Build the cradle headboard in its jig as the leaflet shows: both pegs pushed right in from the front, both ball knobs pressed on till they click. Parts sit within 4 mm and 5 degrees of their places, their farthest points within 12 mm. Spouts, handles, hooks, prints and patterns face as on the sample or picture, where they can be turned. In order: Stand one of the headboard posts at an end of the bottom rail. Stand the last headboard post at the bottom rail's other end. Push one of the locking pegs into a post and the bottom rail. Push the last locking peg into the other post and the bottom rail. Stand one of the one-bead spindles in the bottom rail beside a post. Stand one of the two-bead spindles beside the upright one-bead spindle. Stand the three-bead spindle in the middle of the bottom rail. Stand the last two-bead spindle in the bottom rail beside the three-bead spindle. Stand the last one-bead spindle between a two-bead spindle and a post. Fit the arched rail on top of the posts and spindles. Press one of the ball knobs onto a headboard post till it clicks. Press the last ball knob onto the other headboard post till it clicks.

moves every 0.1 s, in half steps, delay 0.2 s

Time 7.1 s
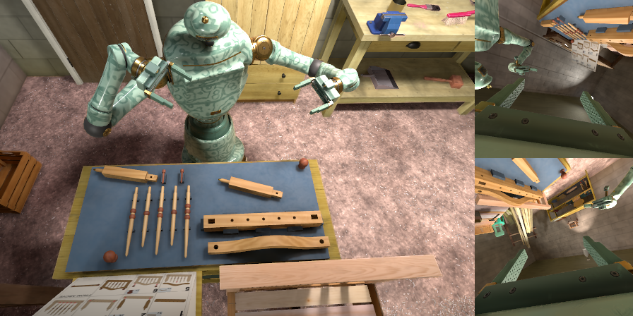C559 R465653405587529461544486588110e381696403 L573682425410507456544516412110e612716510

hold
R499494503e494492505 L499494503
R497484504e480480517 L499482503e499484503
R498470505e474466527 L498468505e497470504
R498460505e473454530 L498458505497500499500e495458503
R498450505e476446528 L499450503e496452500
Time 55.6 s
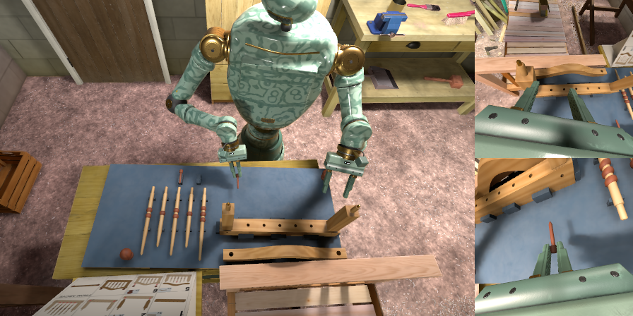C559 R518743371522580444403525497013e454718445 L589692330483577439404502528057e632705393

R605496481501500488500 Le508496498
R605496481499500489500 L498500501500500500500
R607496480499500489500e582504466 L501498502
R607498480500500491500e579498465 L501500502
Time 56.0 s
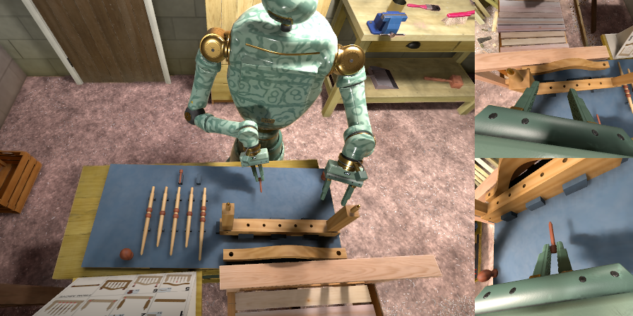C559 R539743368527579444405531498013e469723439 L588695328482581444405500531057e634703392

R605500481500500491500
R605502477501498488500
R604506475501498488500
R596516472500500487500e563480469
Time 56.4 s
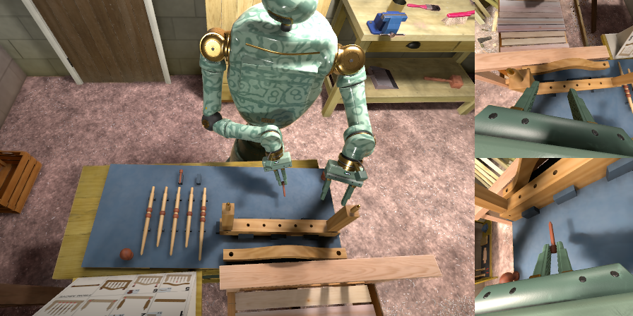C559 R563743363532577444407537498013e488723431 L588695328482581445405500531057e634703392

R585528469500500487500
R558532469499498489500
R525532475500498491500
R503526485
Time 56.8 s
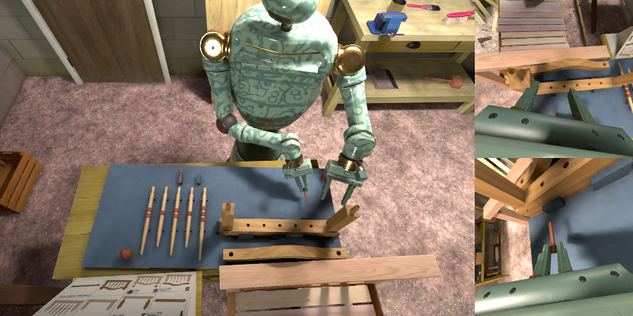C559 R584747357539574445411545498013e503719425 L588695328482581444405500531057e634703392

hold
R496502500499500498500
R498500501
hold
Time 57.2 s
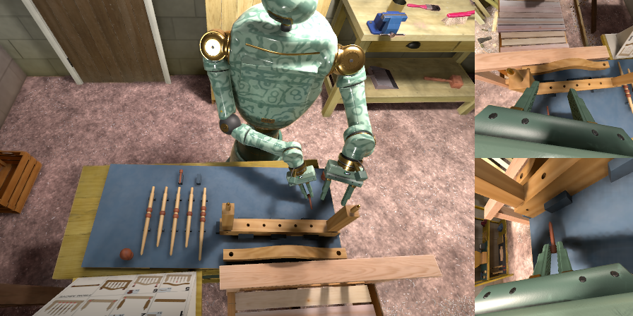C559 R588752353542572445413549497013e504717423 L588695328482581444405500531057e634703392

hold
hold
L501498502500500500460
L501498502500500500460
L500498500500500500460
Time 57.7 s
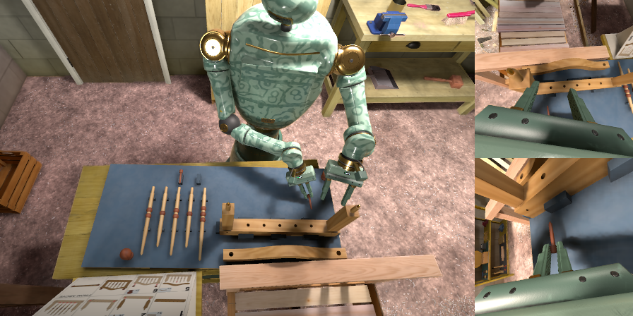C559 R588752353543572445413549497013e504718423 L588695328482581445405500531057e634703392

L498500501500500500476
L498500501
hold
hold
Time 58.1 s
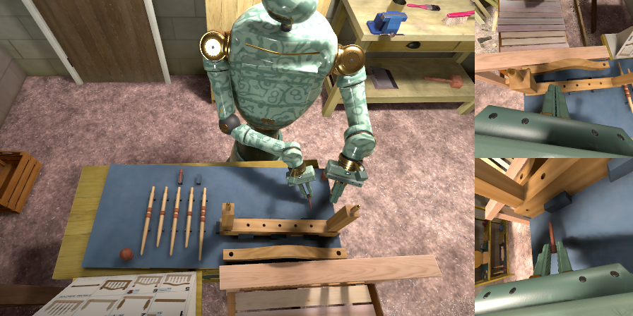C559 R588752353543572445413549497013e504718423 L588695328482581445405500531000e634703392

L501504502
L500510500
L500512500
L500514500
L499514503
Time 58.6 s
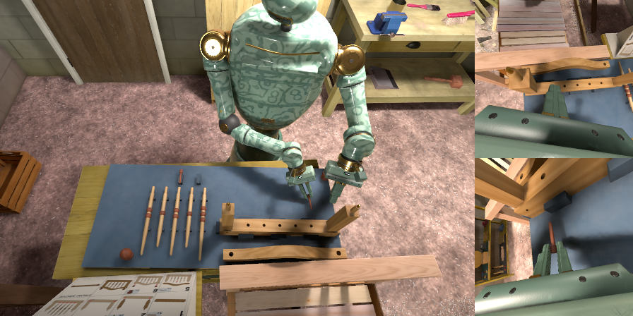C559 R588752353543572445413549497013e504718423 L588696328482581445405500531000e634703393

L499510503
L500504500
L500502500
hold
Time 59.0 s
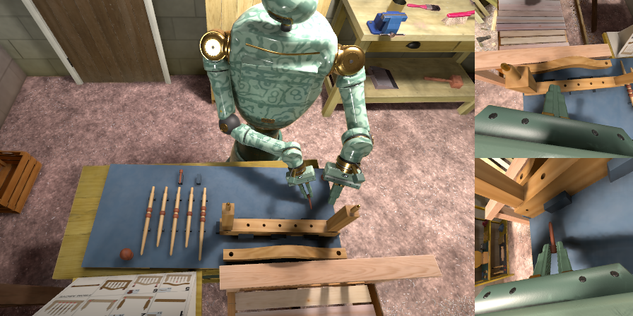C559 R588752353543572445413549497013e504718423 L588699328482581445405500531000e634705395

hold
R498482505498502501500
R498470510495502503500
R498480505492502502500
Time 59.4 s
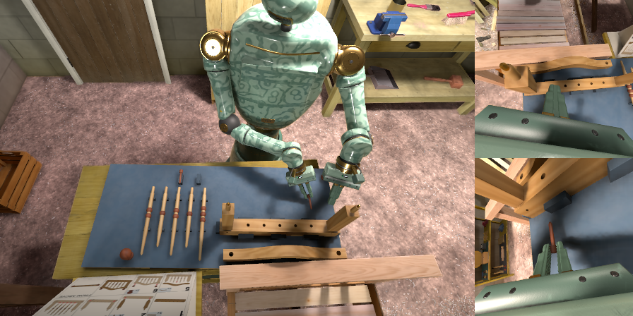C559 R588752353543572445413549497013e504718423 L588700328482581445405500531000e634706395

R498496496492502502500
R500502496
hold
hold
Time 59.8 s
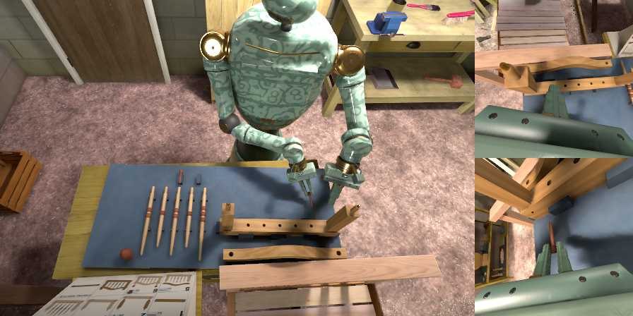C559 R587748354541570441412548496013e504718425 L588700328482581445405500531000e634706395

hold
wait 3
R500502491497500499500
R500504482493500499500
R500504487495500498500
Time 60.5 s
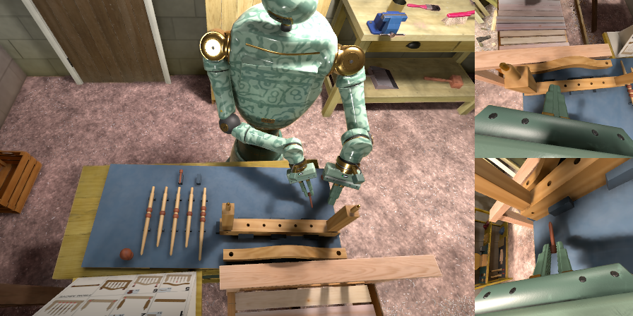C559 R587748353540569441412548496013e505718425 L588700328482581445405500531000e634706395

hold
hold
hold
hold
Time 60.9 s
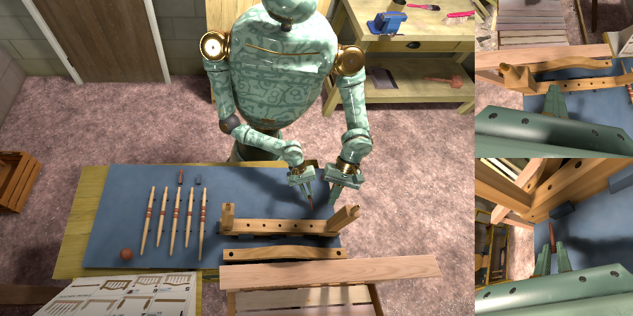C559 R587749351541567438413548494013e504718424 L588700328482581445405500531000e634706395

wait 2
R503498501498500501500
hold
R503500496497500499500
R500500491
R500500482
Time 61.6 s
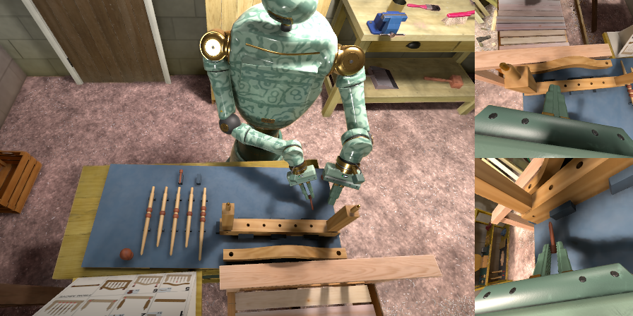C559 R588749351541567438413548494013e505718424 L588700328482581445405500531000e634706395

R501498479e501486481
R500498487
hold
hold
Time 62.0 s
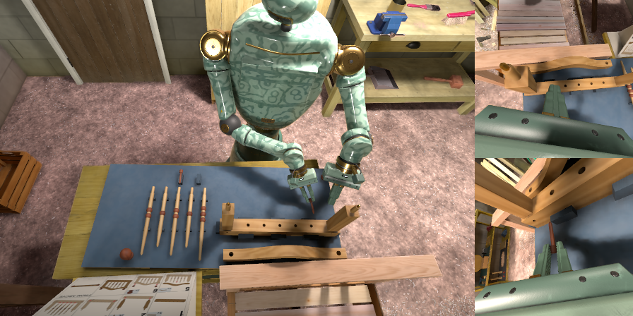C559 R588749347541566437413548494013e505716422 L588700328482581445405500531000e634705395

R501500488
R501500477
R502498483
hold
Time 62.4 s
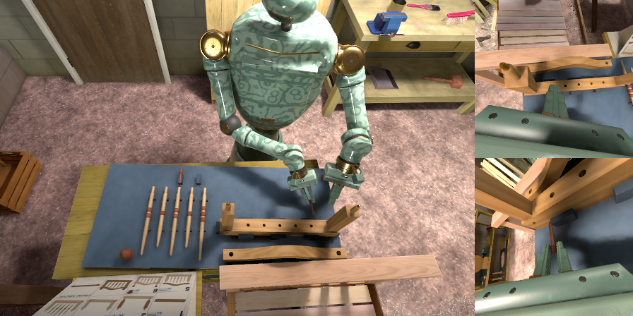C559 R588749344541566437413548494013e506714419 L588700328482581445405500531000e634705395

hold
hold
R500500491 L500514500
R499500480 L500528500e493520517
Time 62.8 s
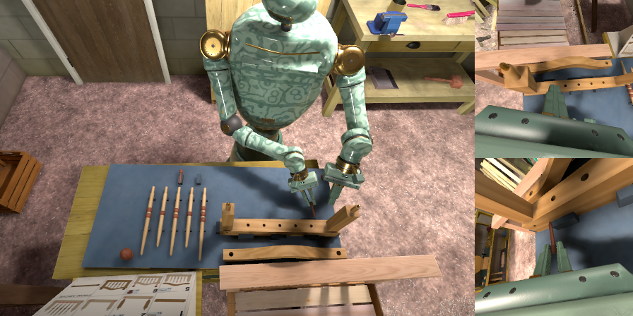C559 R588749343541566437413548494013e506714419 L588700328482581445405500531000e634705395

R500500478 L501520502
R500498478
R502498478
R502498470
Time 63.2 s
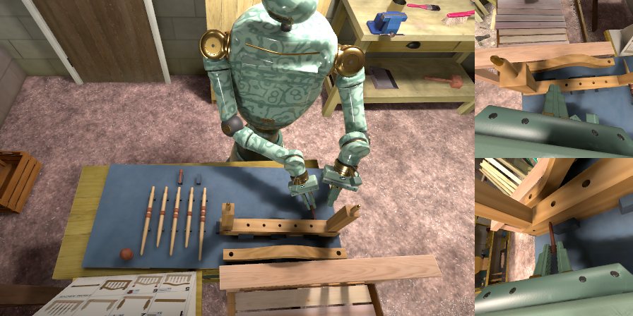C559 R588749340541566438413549494013e507712417 L588704328482581445405500531000e633708397

R500500462
R499498455 L501502493
R497496461 L501490493
R497496468 L500482491
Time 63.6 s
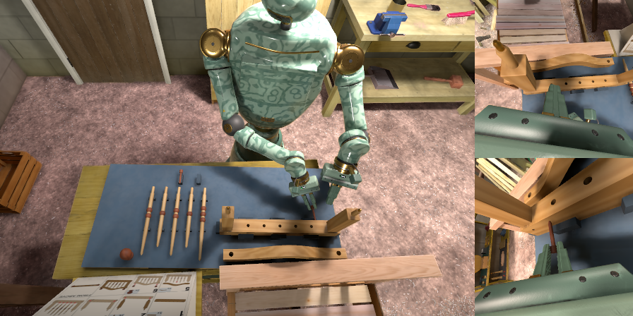C559 R589749339542568440413549495013e508711415 L588703329482581444405500531000e633708398

R498498470 L502488490
hold
hold
hold
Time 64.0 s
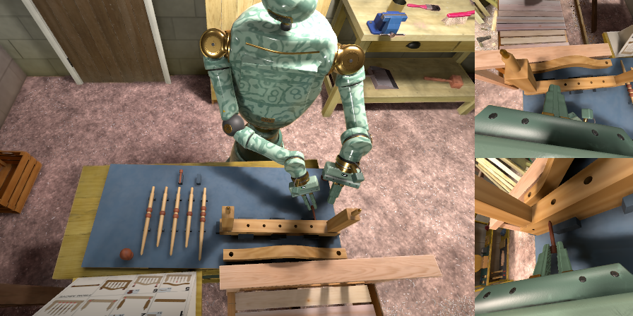C559 R589750339542568440413549494013e508711415 L588700329482581444405500531000e633706395

hold
R497496468
L501504493
L499506489
L499506489
L500504491
L501504493
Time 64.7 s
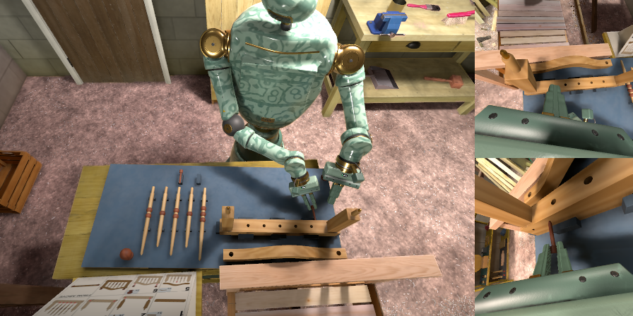C559 R589749339542568440413549495013e508711415 L588700328482581444405500531000e633706395

hold
hold
R497496472 L512512501500504500500
R498498479 L525524509500508500500
R499498489494502501500 L545538517501514502500e535524549
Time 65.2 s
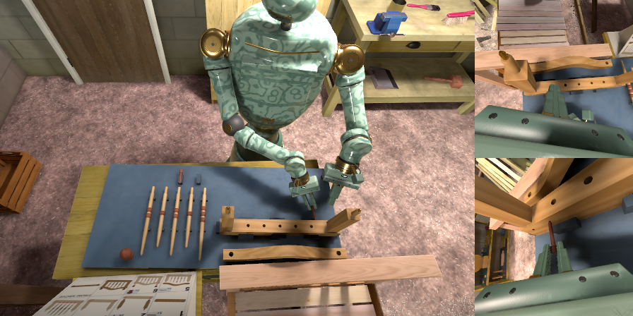C559 R589749339542568440413549494013e508711415 L588700328482581444405500531000e634707396

R501496502 L559550521501520502500e544530567
R502498517497502499500 L566560518500524500500e545528573
R503500532 L569562511498526501500e536522569
R503498537502500499500 L568562501498526501500e524516555
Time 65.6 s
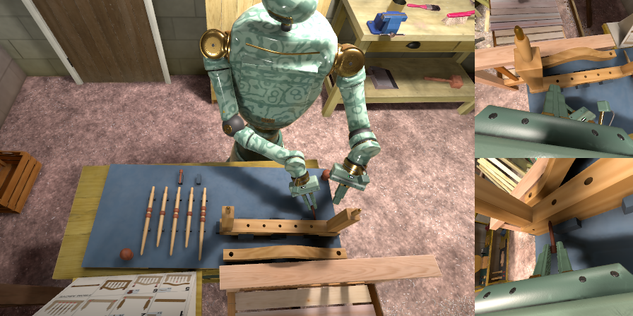C559 R589749339541567439413548494013e508712416 L597708331476581447409499541000e641711406

R503500537e493512513 L564564484498526501500e513510534
R502502530503498501500 L554568465498528501500e499504507
R501502524 L545570452498528501500e490498485
R502500517 L534572448497528499500e483494468
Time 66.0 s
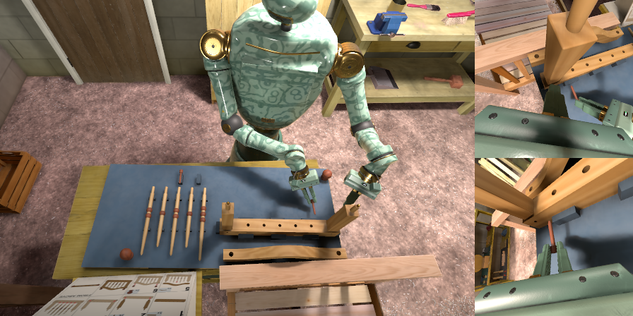C559 R590749347542567439413549495013e507715420 L612722331464580452419499558000e646715418

R503498510 L521572450497530499500e479490459
L504570460498528501500e473490458
L491566471497524499500
R498500501 L484550486499518498500
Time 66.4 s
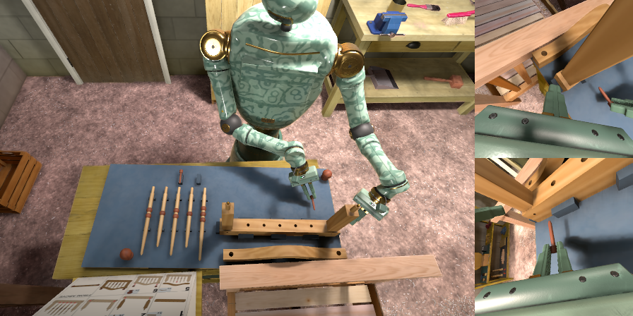C559 R590749351542568440413549494013e506716422 L620740319452579461435499576000e642713410

L480532497499510498500
L483514502499504498500
L488502504
L487498505
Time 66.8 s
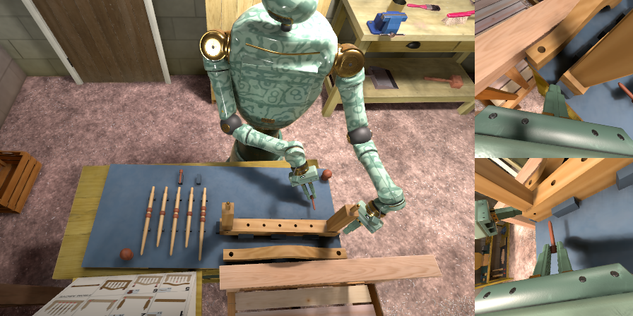C559 R590750351542568440413549494013e506716422 L618750316448579466444499583000e639713407

L482498509
L481498510
L481498510
L477500512
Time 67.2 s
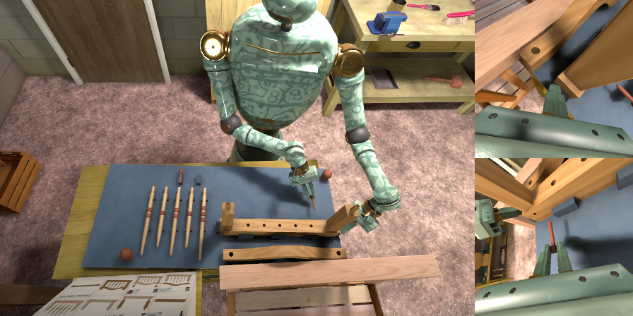C559 R590750351542568440413549494013e506716422 L615751318449579466445499583000e638714408

L472500515
L465500520501504502500
L461498520
L461498516
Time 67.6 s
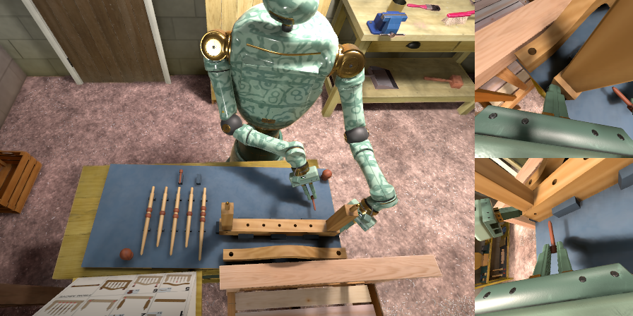C559 R591750350542568440413548494013e506716422 L613751319450579465443501582000e637715410

L462498513
L465500511
L467500510
L471498509
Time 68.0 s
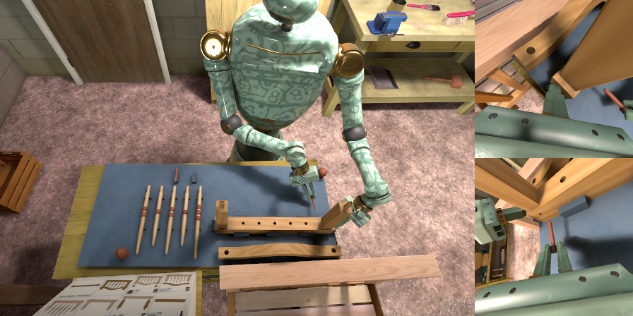C559 R590750351542568440413548494013e506716422 L608751322450579465444501583000e636717412

L474498507
L485498506
L495496503
L501496502e495500496
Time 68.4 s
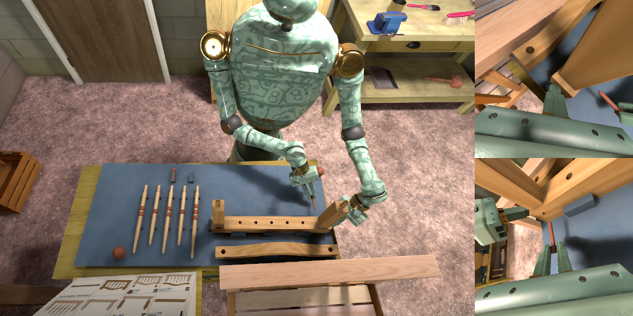C559 R590750351542568440413548494013e506716422 L606751323450579466444501583000e636718413

L504494500
L504494498
hold
hold
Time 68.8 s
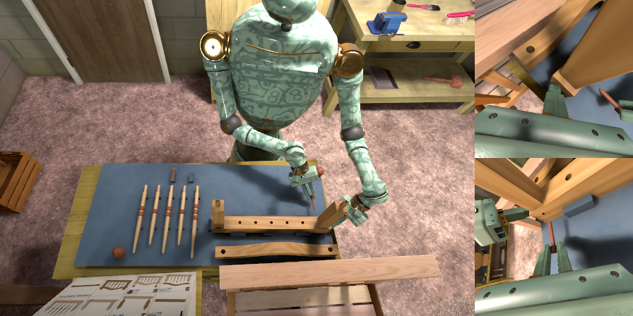C559 R590750351542568440413549494013e506716422 L606750323449579466445500583000e635718413

hold
hold
hold
hold
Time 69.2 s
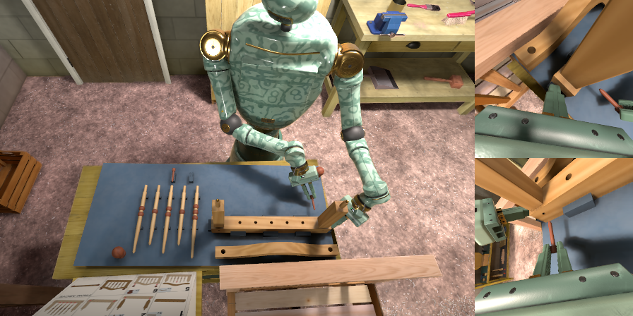C559 R590750351542568440413549494013e506716422 L607750322448579466445500583000e636717412

hold
L500498504
L501496506
L501496506
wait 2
